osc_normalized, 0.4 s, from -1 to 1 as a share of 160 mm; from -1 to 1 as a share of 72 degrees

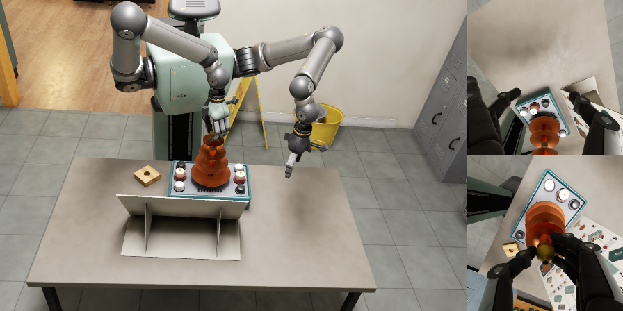R 300 19 308, 0 0 -100, 95 32 0, 26, tips 0 -22 145, 23 17 147, 0 21 147, -23 18 147. L 521 241 283, 0 0 -100, 66 -75 0, 80, tips 0 50 145, 23 -103 129, 0 -48 146, -23 -103 129. Base. Camera 1428 -445 1245, -68 34 -65, 37 93 9

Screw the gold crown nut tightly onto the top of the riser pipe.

[0.000, 0.004, 0.000, -0.001, 0.000, -0.524, 0.86, 0.000, 0.045, -0.025, 0.000, -0.021, -0.012, 0.000, -0.017, -0.012, 0.000, -0.032, -0.013, 0.000, 0.000, 0.000, 0.000, 0.000, 0.000, -0.26, 0.000, 0.000, 0.000, 0.000, 0.000, 0.000, 0.000, 0.000, 0.000, 0.000, 0.000, 0.000, 0.000, 0.000, 0.000]
